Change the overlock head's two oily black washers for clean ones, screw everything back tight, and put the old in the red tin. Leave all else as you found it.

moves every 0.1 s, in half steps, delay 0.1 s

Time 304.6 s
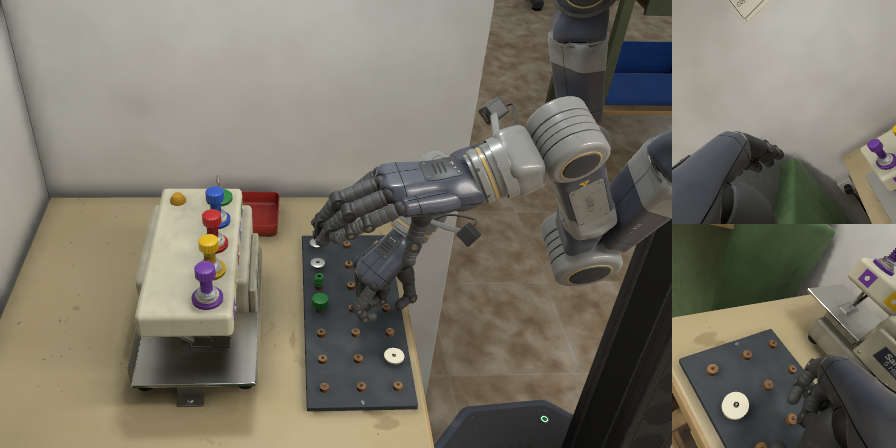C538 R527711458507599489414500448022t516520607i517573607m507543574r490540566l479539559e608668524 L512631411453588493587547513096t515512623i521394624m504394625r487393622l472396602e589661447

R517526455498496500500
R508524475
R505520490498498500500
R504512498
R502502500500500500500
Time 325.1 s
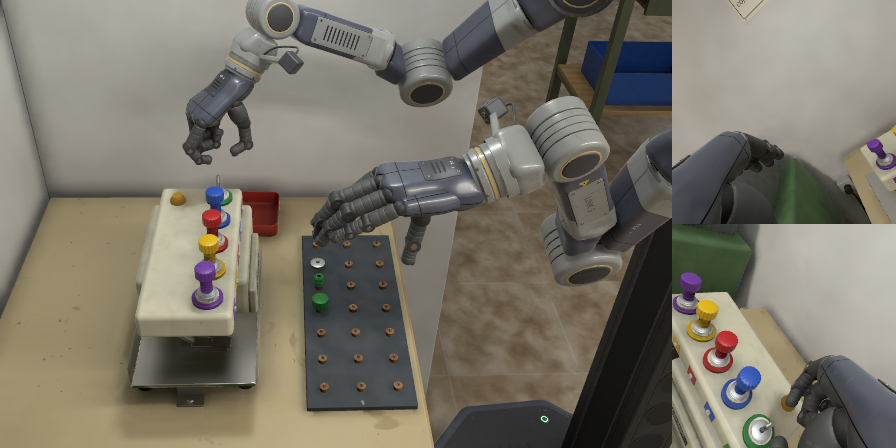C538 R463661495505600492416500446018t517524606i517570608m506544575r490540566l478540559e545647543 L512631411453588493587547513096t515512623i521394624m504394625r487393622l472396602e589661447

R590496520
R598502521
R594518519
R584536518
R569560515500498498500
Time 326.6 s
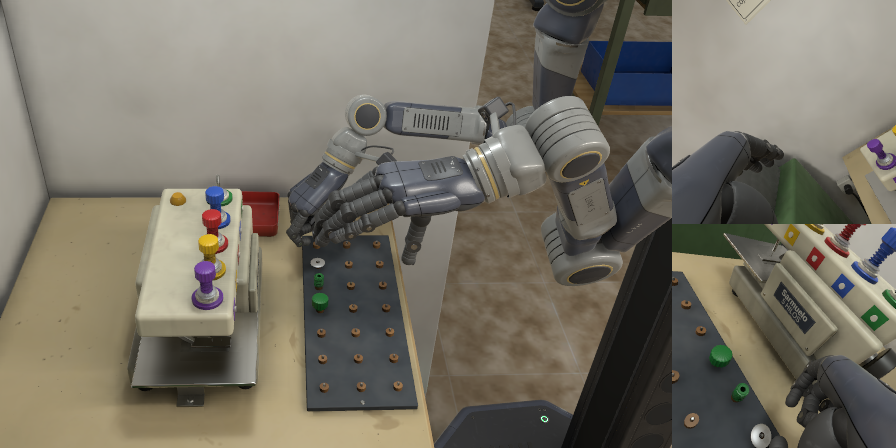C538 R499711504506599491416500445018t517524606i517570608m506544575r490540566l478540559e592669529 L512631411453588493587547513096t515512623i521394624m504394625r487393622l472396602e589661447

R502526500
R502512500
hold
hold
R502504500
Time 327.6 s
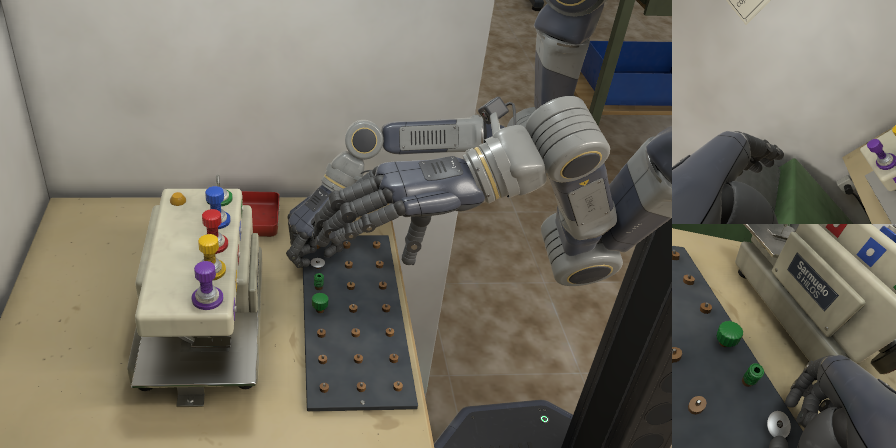C538 R499722504505599491416500445018t517524606i517570608m506544575r490540566l478540559e593669528 L512631411453588493587547513096t515512623i521394624m504394625r487393622l472396602e589661447

R502504500
R502502500
hold
Rt500505500i501494499
hold
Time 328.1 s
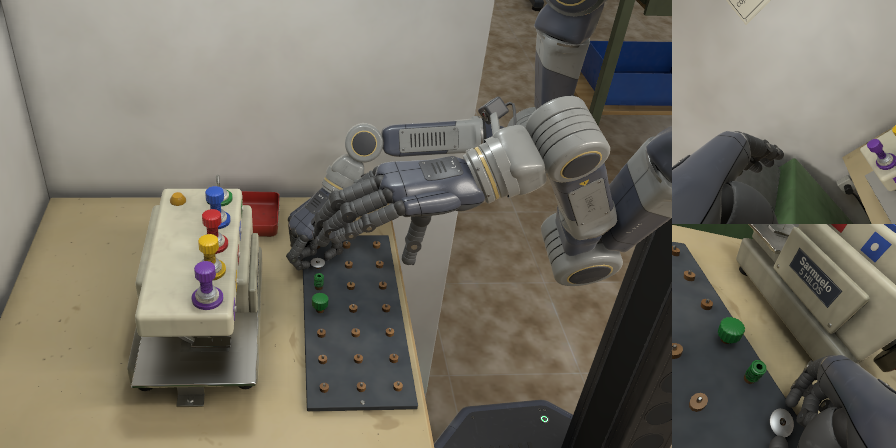C538 R499723504505599491416500445017t517524606i517570608m506544575r490540566l478540559e593669528 L512631411453588493587547513096t515512623i521394624m504394625r487393622l472396602e589661447

hold
Ri500495500
Rt500501500i500495500
Rt500498500i500499500
Rt500501499i500498499m500500498r500500499
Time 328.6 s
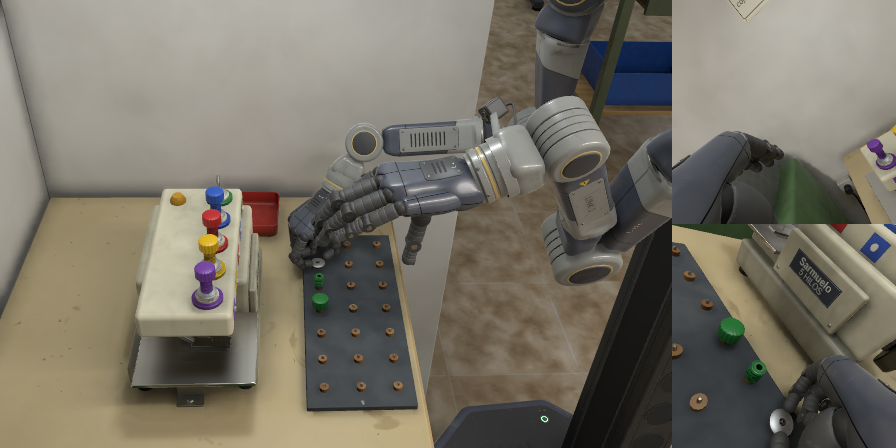C538 R499722504505599491416500445010t517528607i518563608m506544574r490540566l478540559e593669528 L512631411453588493587547513096t515512623i521394624m504394625r487393622l472396602e589661447

Rt501504498i501497498m500500497r500500497l501500497
Ri501496497m500500497
Rt500506498i501493497m500500497r500500497
Rm500500497r500500497l500500498
Rm500500497l500500498
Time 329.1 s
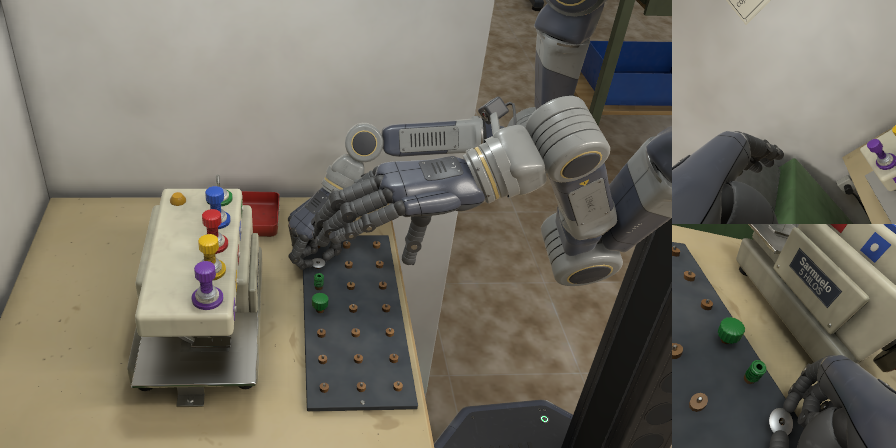C538 R499723504505599491416500445010t518529607i518563607m506544571r491540562l479540556e593669528 L512631411453588493587547513096t515512623i521394624m504394625r487393622l472396602e589661447

Rm500500497r499500497l500500498
R502494500m500500497r499500497l500501498
R502486500
R502476500m500500497r500501498l500501498
R502468500
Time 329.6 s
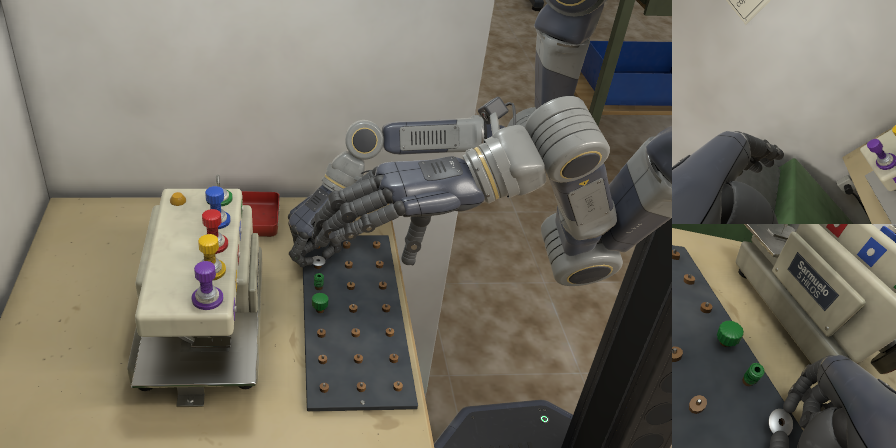C538 R499721504505599491416500445010t518529607i518563608m506544566r490540558l478541553e593669528 L512631411453588493587547513096t515512623i521394624m504394625r487393622l472396602e589661447

R502460500
R500450500m500501498r500501499l500501499
R500436498500500498500
R502422498e483498519
R502410500r500501499e478498524
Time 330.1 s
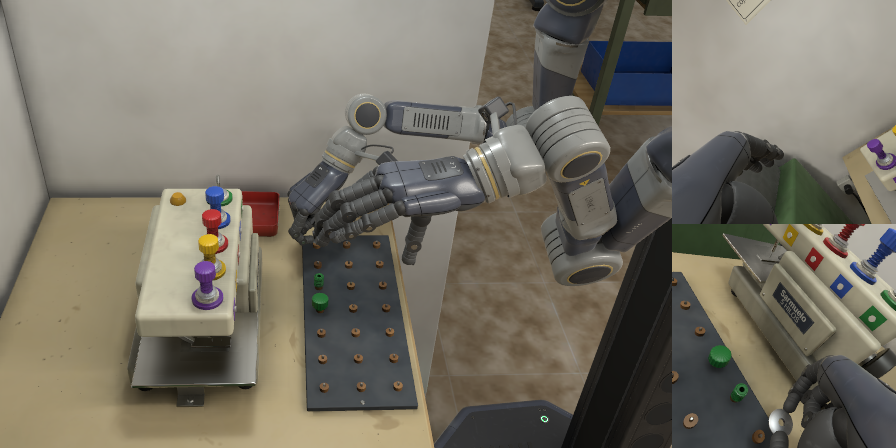C538 R498706504506599491416500445010t518529607i518563608m506545563r490542557l478542551e592669529 L512631411453588493587547513096t515512623i521394624m504394625r487393622l472396602e589661447

R502400502e468496526
R498396498500500500500e454492533
R492396497
R481400493
R469404492
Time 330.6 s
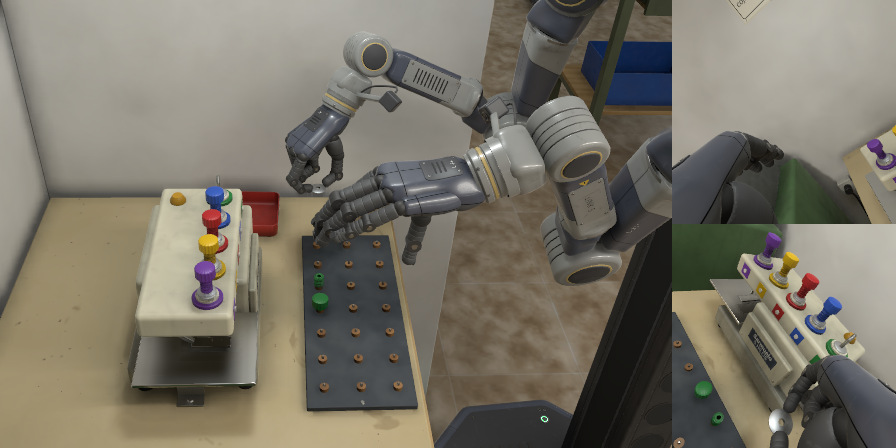C538 R497678504506599491416500446010t518529607i518563608m506545563r490542556l478542551e582667537 L512631411453588493587547513096t515512623i521394624m504394625r487393622l472396602e589661447

R455418487
R441436484
R426456481
R412478478
R410496476
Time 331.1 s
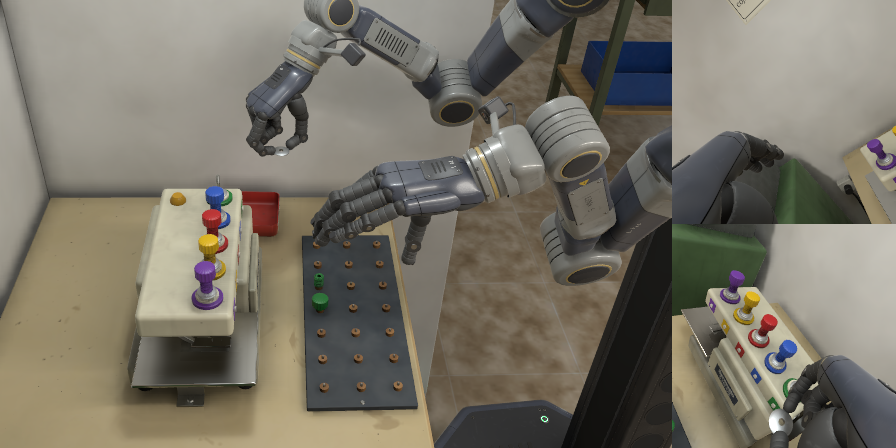C538 R480661500506599491416501445010t518529607i518563608m506545563r490542556l478542551e557656545 L512631411453588493587547513096t515512623i521394624m504394625r487393622l472396602e589661447

R412506476
R426516481
R445526486
R465530492
R484526497
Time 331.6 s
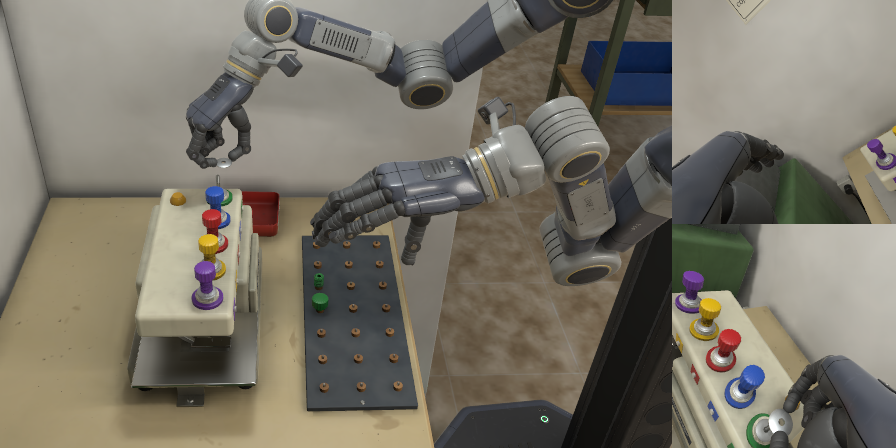C538 R460665494507599491416501445010t518529607i518563608m506545563r490542556l478542551e543646541 L512631411453588493587547513096t515512623i521394624m504394625r487393622l472396602e589661447

R496518498
R502510500
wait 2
R502498500
R502500500
R500504500
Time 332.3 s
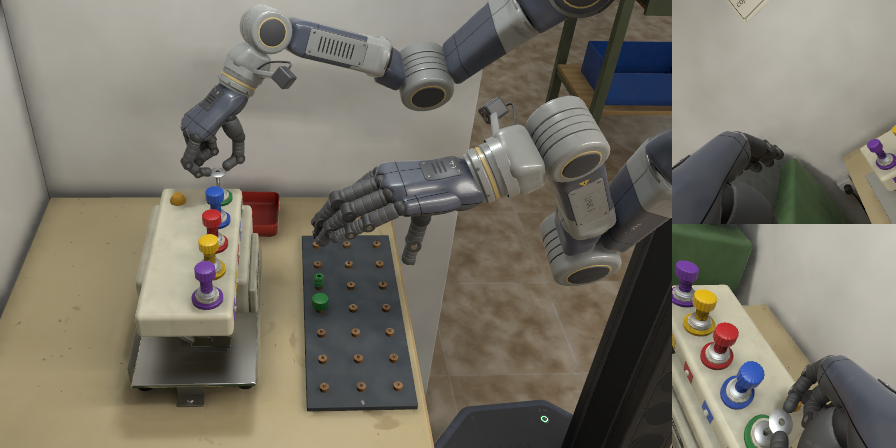C538 R458668494506599491416500446010t518529607i518563608m506545563r490542556l478542551e543646540 L512631411453588493587547513096t515512623i521394624m504394625r487393622l472396602e589661447

R500508502
R502508500t499506496i501493498
R504510500e502500506
R504514500
R502516500
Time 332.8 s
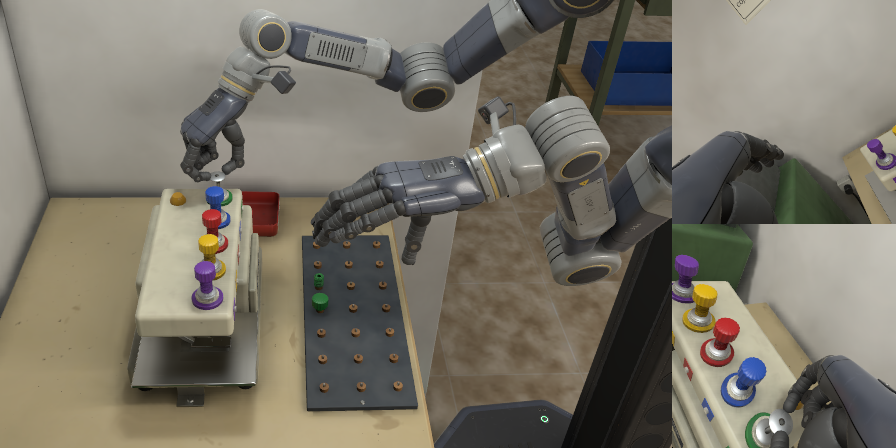C538 R458671494506599491416500446010t517529607i517564609m506545563r490542556l478542551e544647541 L512631411453588493587547513096t515512623i521394624m504394625r487393622l472396602e589661447

R502518498
R502518498
R502518498
R502514500
R502508500
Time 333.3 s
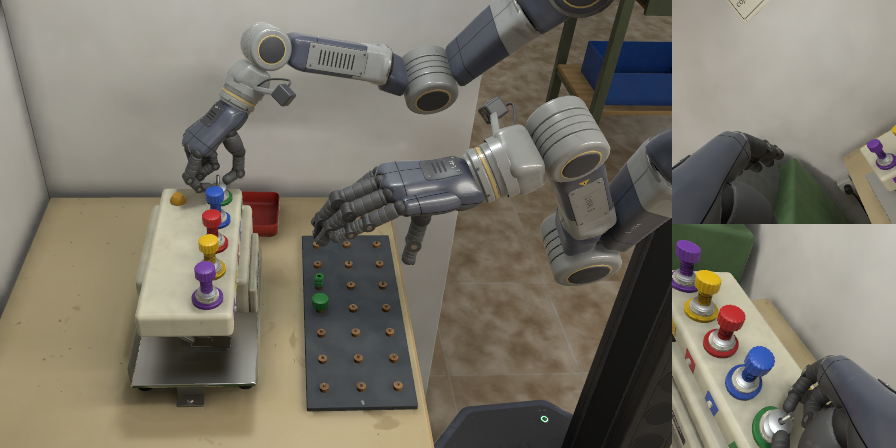C538 R458676494506599491416500446010t517529606i517564609m506545563r490542556l478542551e545648540 L512631411453588493587547513096t515512623i521394624m504394625r487393622l472396602e589661447

R502504498t500503498i501496498
Rt500499500i500499500
Rt500498500i500502500
Rt500497500i500503500
R502500500t499496500i499505500
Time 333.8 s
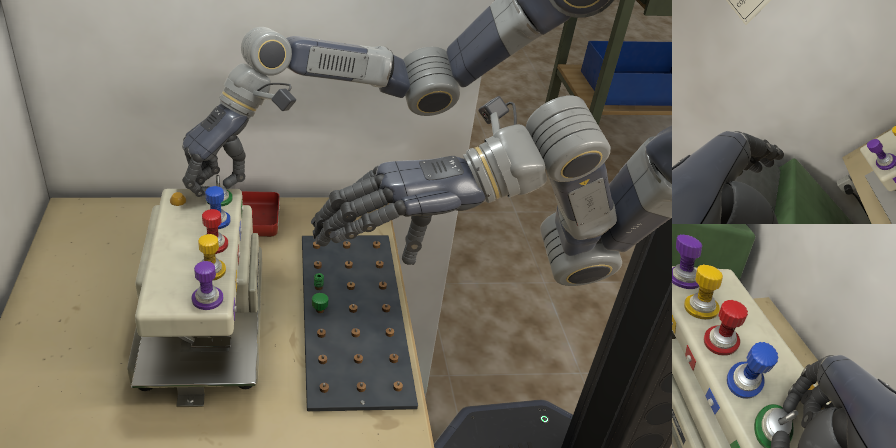C538 R458677494506599491416500446010t517529606i518564609m506545563r490542556l478542551e545648540 L512631411453588493587547513096t515512623i521394624m504394625r487393622l472396602e589661447

Rt500497500i499505499m500499504r500500503l501498502
Rt500498500m500498507r500499504l500499503
Rm500498508r500497504l501498506
Rm500500506r500498505
Rm500501504r500500504l500500503
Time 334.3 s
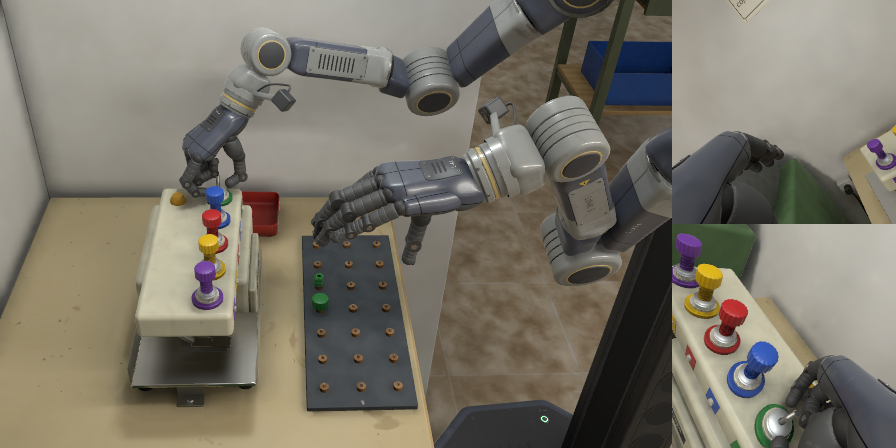C538 R458677494506599491416500446016t517525606i517570608m506543570r490540560l478540556e545648540 L512631411453588493587547513096t515512623i521394624m504394625r487393622l472396602e589661447

Rm500501503r500500504l500500502
Rl500500502
Rr500500502
R502492500
R502482500
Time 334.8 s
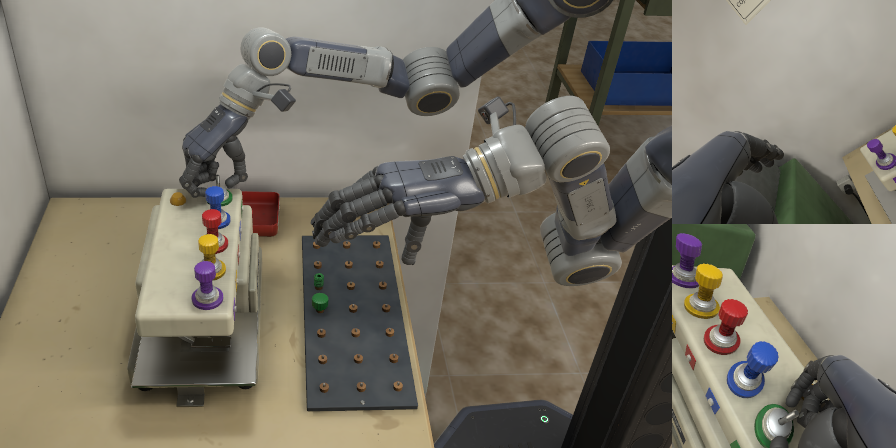C538 R458677494506599491416500446017t517524606i517570608m506544574r490540565l478539559e545648540 L512631411453588493587547513096t515512623i521394624m504394625r487393622l472396602e589661447

R502470500
R502458498
R504450498t500502499i500498499
R504450498t501504499i501496498m500500498r500500498l501500499
R512456499502500500500t500501500i500498500m500499500r500500501l501500500
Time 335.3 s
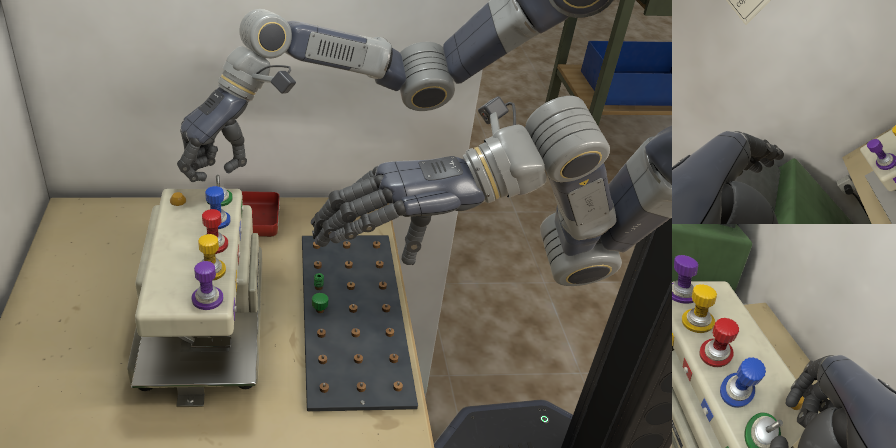C538 R458668494506599491416500446017t517525606i517570608m506544574r490540566l478540559e543646541 L512631411453588493587547513096t515512623i521394624m504394625r487393622l472396602e589661447

R528466498t500503499i500497499m500500499r500500499l500500499
R548476495502502502500t500499501i500501501m500500502r500500501l500500501
R568488491m500500501
R586494492502502500500m500500501
R598498491502502500500t500499500e553540506
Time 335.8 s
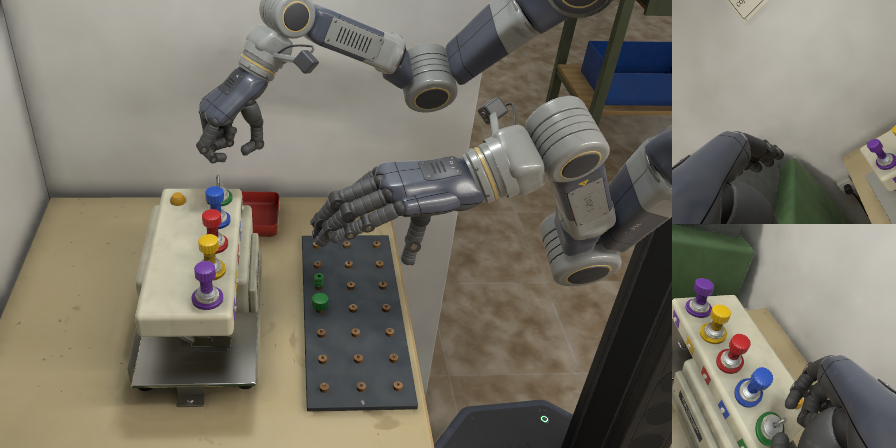C538 R468660493505600492416500446013t517527606i517568607m506543574r490540565l479539559e546649542 L512631411453588493587547513096t515512623i521394624m504394625r487393622l472396602e589661447

R597512489504502502500
R589528490
R576548491504502500500
R562570492504502502500
R546586495504502502500
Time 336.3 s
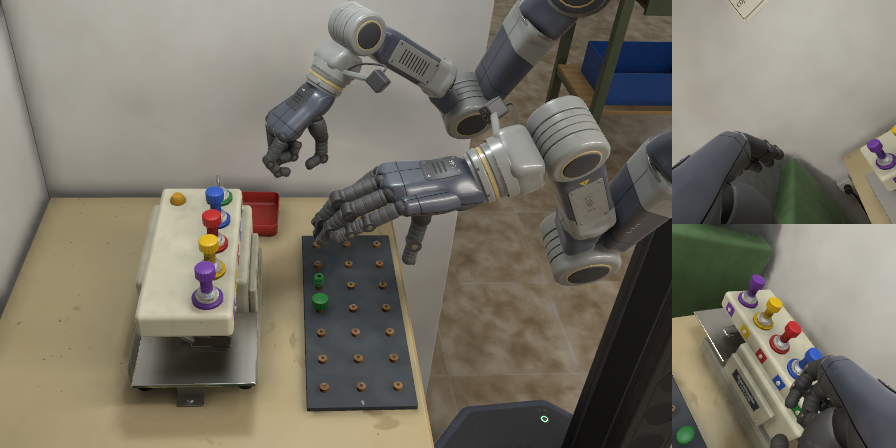C538 R493669491503600496414500449014t517526606i517568608m506543574r490540566l479539560e570664539 L512631411453588493587547513096t515512623i521394624m504394625r487393622l472396602e589661447

R532594496504502502500
R518600497504502502500
R510602499504502502500
R504600500502502502500
R502592500502502502500
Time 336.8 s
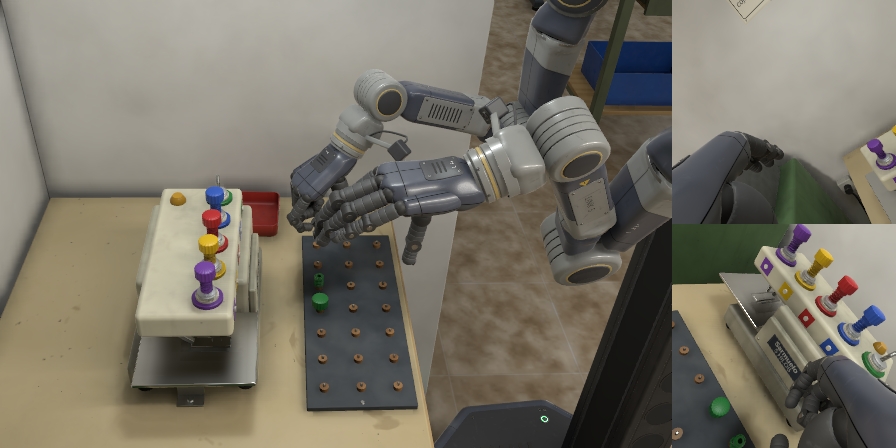C538 R499696490501600499413501450014t517526606i517568608m506543574r490540566l479539560e591669530 L512631411453588493587547513096t515512623i521394624m504394625r487393622l472396602e589661447

R502580500502502502500
R502564500502502502500
R502548500
R502532500
R502518500500500502500
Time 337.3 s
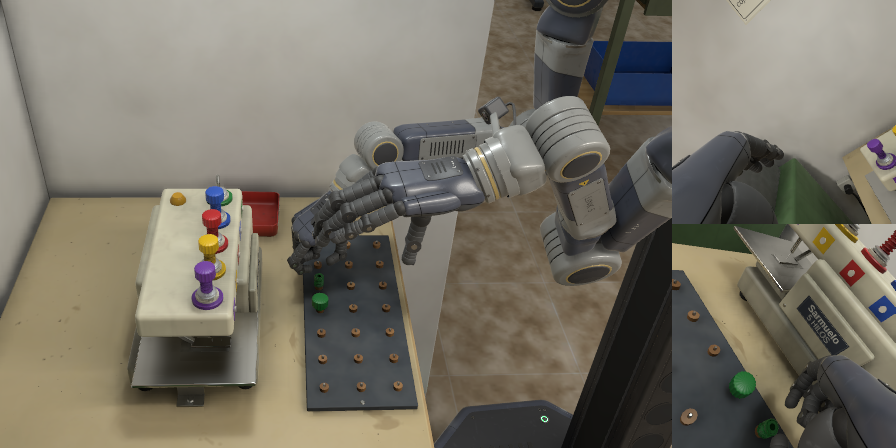C538 R499715490501600500413501452014t517526606i517568608m506543574r490540566l479539560e595669527 L512631411453588493587547513096t515512623i521394624m504394625r487393622l472396602e589661447

hold
hold
hold
R502504502
R500510502
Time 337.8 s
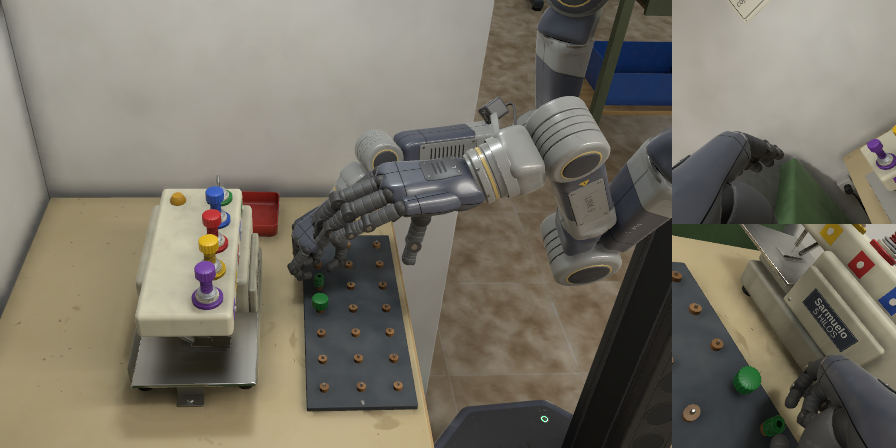C538 R499717490500600500413500452014t517526606i517568608m506543574r490540566l479539560e595669527 L512631411453588493587547513096t515512623i521394624m504394625r487393622l472396602e589661447

R500514500
R502514500
R502510500
R502506500
R502504500
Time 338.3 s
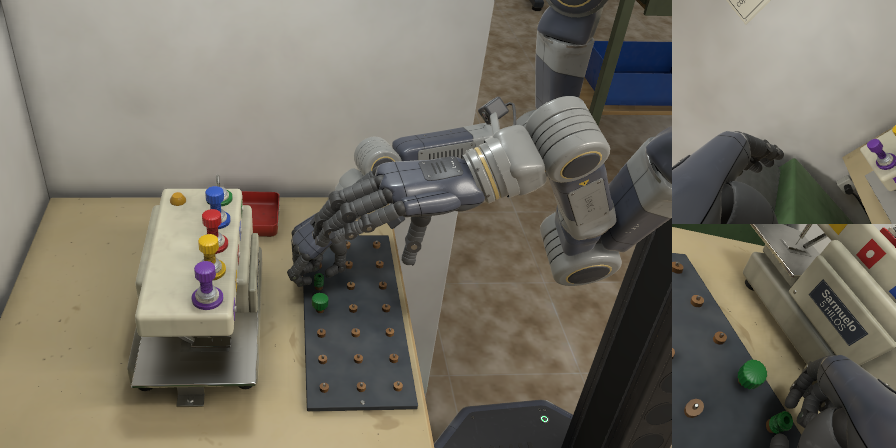C538 R499720490500600500412500452014t517526606i517568608m506543574r490540566l479539560e595669527 L512631411453588493587547513096t515512623i521394624m504394625r487393622l472396602e589661447

hold
hold
Rt500504500i500496500
Rt500505500i500495500
hold
Ri501495500
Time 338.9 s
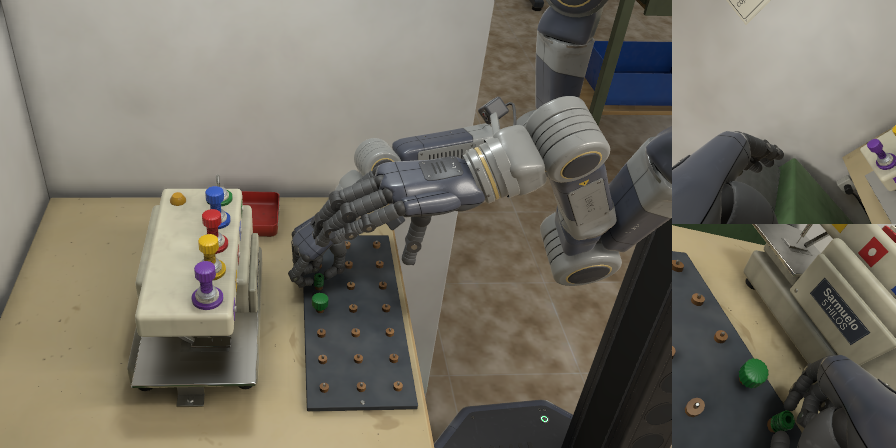C538 R499721490500600500412500452008t517530606i518564608m506543574r490540566l479539560e595669527 L512631411453588493587547513096t515512623i521394624m504394625r487393622l472396602e589661447

Ri501495500
Rt501501500i501495500
Rt500502500i500495500
Rt501499500i500499500
Rt500502498i500498498m500500499r500500499l500500499
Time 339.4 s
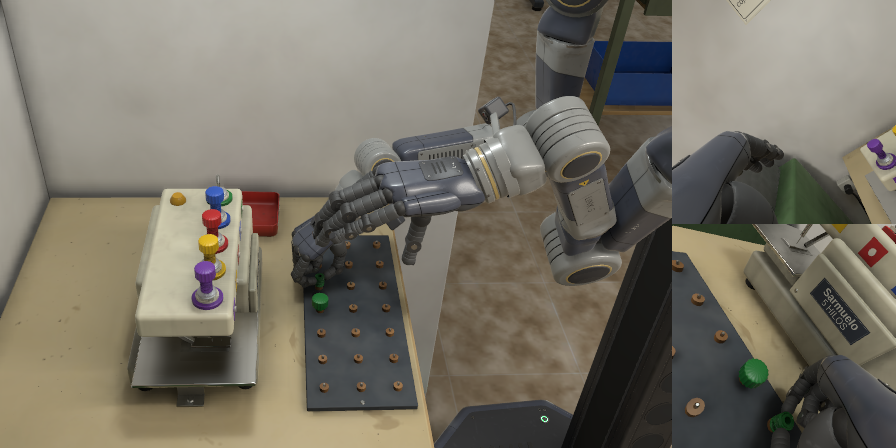C538 R499721490500600500412500452005t517531607i518559608m506543574r490540566l479539560e595669527 L512631411453588493587547513096t515512623i521394624m504394625r487393622l472396602e589661447

Rt501504497i501496497m500500497r500500497l500500497
Rt500506497i501495497
Rm500500497r500500497l501500497
Rt500505498i501493497m500500497r500500497l501501498
Rm500500497l501501498
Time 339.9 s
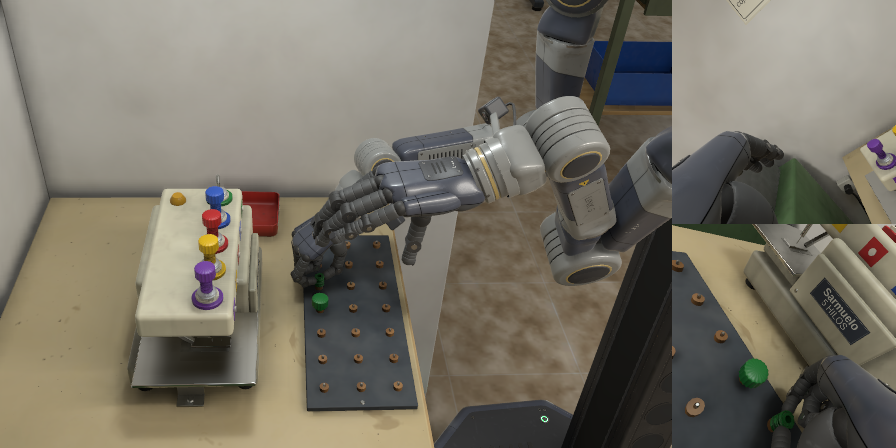C538 R499721490500600500412500452003t518533606i518559608m506543570r490540562l479540556e595669527 L512631411453588493587547513096t515512623i521394624m504394625r487393622l472396602e589661447

Rm500500497r500500497l500500498
R502498500m500500497r500500497l500500498
R502490500
R502478500m500500497r499501497l500501498
R502470500
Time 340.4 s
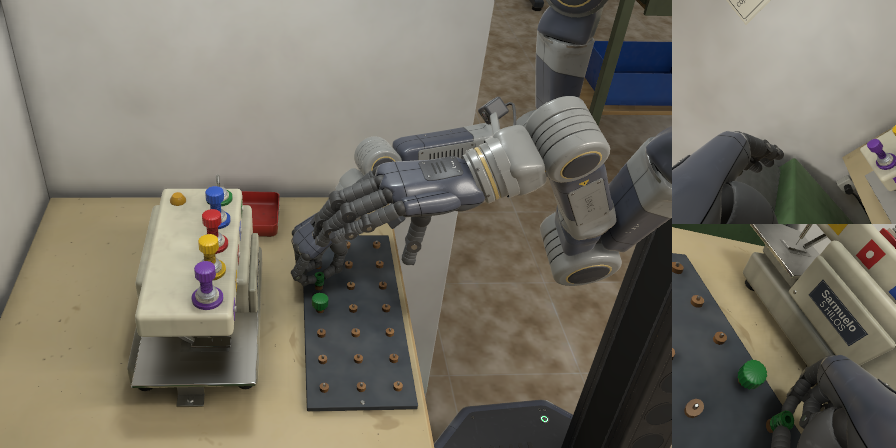C538 R499718490500600500412500452003t518533606i518559608m506543566r490540558l479540553e595669527 L512631411453588493587547513096t515512623i521394624m504394625r487393622l472396602e589661447

R502466500
R500456500m500501498r500501499l500501499
R500444500
R502428500
R502414500m500501499r500502499l500500499
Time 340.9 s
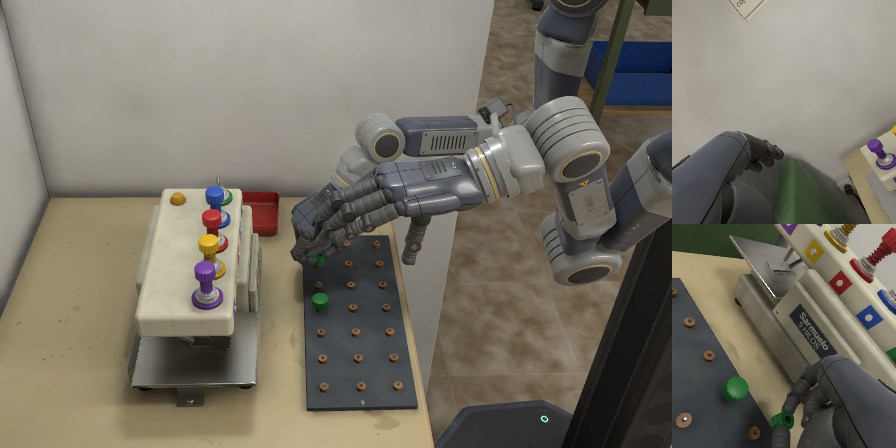C538 R499707490500600500412500452004t518533606i518559608m506544563r490542556l478542551e594669527 L512631411453588493587547513096t515512623i521394624m504394625r487393622l472396602e589661447

R502404500e458496527
R500398500
R494398502
R488398501
R476402500
